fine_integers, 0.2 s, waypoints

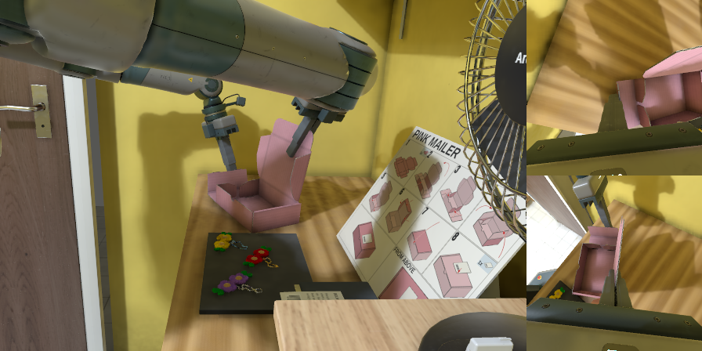R 798 -23 166, -1 49 -87, 94 -30 -17, 2. L 803 185 55, 12 -30 -95, -30 -92 26, 0. Base. Camera -41 -614 416, 74 60 -30, 64 -76 5
79844,-2325,16622,-22045,-15456,-3970,153,80320,18469,5520,28136,-4072,2358,0,0,0,0

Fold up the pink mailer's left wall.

79935,-2171,16617,-21915,-15325,-4200,0,79364,15296,4682,28084,-4075,2312,1,-3,6,6
